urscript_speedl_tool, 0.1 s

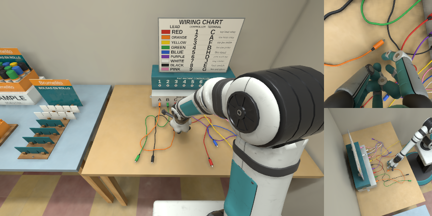R 102 674 508, 8 94 32, 99 -10 3, 27, tips 0 24 106, 27 -9 147, 17 24 147, 5 -10 126, 23 9 79. Base. Head 0 45. Camera 1557, 0 71 71, 100 0 0

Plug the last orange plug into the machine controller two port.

speedl(in_tool([-0.009, -0.031, 0.008, 0.08, 0.02, -0.24]), a=5)
rq_move(199)
set_thumb([0.000, 0.000, 0.000])
set_index([0.000, 0.000, 0.000])
set_middle([0.000, 0.000, 0.000])
set_ring([0.000, 0.000, 0.000])
set_little([0.000, 0.000, 0.000])
set_base([0.000, 0.000, 0.00])
set_head([0.00, 0.00])
